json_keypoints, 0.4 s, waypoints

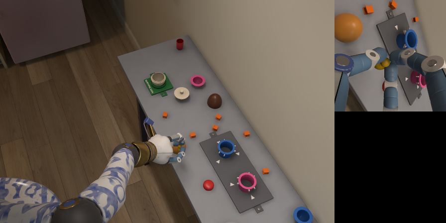R 615 188 126, 72 35 -60, 65 -66 39, 8, tips 0 -14 146, 7 4 144, -12 8 146. Base. Camera 429 -417 1181, 14 57 -81, 97 -23 0
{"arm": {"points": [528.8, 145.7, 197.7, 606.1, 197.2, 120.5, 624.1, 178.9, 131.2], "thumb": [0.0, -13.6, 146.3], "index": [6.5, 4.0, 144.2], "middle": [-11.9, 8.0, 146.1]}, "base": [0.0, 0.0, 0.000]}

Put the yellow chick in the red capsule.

{"arm": {"points": [528.9, 145.4, 197.2, 608.7, 194.4, 121.5, 621.6, 181.2, 129.2], "thumb": [0.0, -9.8, 144.4], "index": [6.9, 4.2, 143.9], "middle": [-9.7, 3.3, 144.2]}, "base": [5.9, 18.1, 0.000]}
